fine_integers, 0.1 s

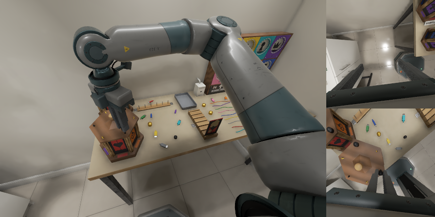R 431 46 199, 0 0 -100, -77 -64 0, 17. L 458 536 295, 0 0 -100, 0 -100 0, 128. Base. Head -16 42. Camera 135 -20 527, 71 -21 -67, -27 -96 0
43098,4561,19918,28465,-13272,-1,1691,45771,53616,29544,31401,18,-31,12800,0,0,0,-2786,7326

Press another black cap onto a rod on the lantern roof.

43099,4605,19723,28492,-13269,-2,0,45779,53648,29525,31408,17,-14,12800,-2,3,6,-2782,7326
